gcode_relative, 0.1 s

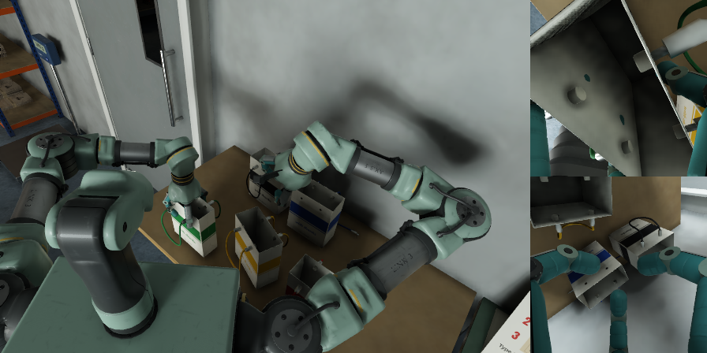R 439 -201 1219, 45 25 -86, 89 -6 45, 39, tips 0 -28 133, 24 14 132, -24 14 132. L 493 58 1007, 0 1 -100, 77 -64 -1, 67, tips 0 48 146, 29 -23 144, -33 -22 145. Base. Camera -170 -163 1801, 73 0 -68, 5 -100 6

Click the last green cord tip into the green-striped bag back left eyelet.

T1 G91 G1 X0.0 Y0.0 Z0.0 A0.0 B0.0 C0.0 S40.1
T2 G91 G1 X0.2 Y0.0 Z-1.6 A-0.2 B0.0 C0.1 S53.6
T2 M100 (thumb) 0.0 4.5 0.5
T2 M100 (index) 2.0 -2.0 1.0
T2 M100 (middle) -2.5 -3.0 1.0
